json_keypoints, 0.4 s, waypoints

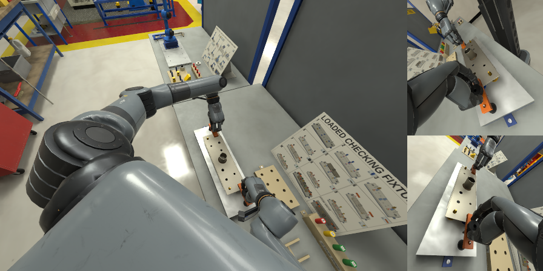R 319 -32 96, -2 1 -100, 83 56 -1, 24, tips 16 27 124, 25 67 124, 6 68 124, -14 42 56. L 534 258 95, 1 0 -100, 56 83 1, 24, tips 17 -27 123, 25 -68 124, 6 -66 124, -14 -43 57. Base. Camera 109 39 728, 46 31 -83, 56 -83 0
{"right": {"points": [321.5, -32.8, 216.5, 300.9, -44.3, 96.7, 337.6, -19.7, 96.2], "thumb": [16.3, 26.6, 123.6], "index": [25.3, 66.9, 124.3], "middle": [5.6, 67.6, 124.1], "ring": [-13.5, 42.4, 56.4]}, "left": {"points": [533.6, 258.1, 215.2, 546.8, 276.4, 95.3, 522.1, 240.2, 95.1], "thumb": [17.4, -26.9, 123.1], "index": [25.5, -68.2, 124.4], "middle": [5.6, -66.3, 123.6], "ring": [-13.5, -42.6, 56.6]}, "base": [0.0, 0.0, 0.000]}

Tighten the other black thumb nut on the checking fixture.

{"right": {"points": [322.3, -31.6, 217.3, 307.0, -28.7, 97.4, 335.0, -35.6, 97.1], "thumb": [19.3, 51.3, 115.4], "index": [24.4, 56.7, 121.5], "middle": [5.6, 57.0, 120.2], "ring": [-13.4, 42.1, 56.6]}, "left": {"points": [534.1, 258.0, 217.0, 548.8, 261.0, 97.1, 520.1, 255.8, 97.0], "thumb": [19.3, -52.8, 114.2], "index": [24.4, -54.1, 120.5], "middle": [5.6, -55.2, 119.5], "ring": [-13.3, -41.8, 57.2]}}
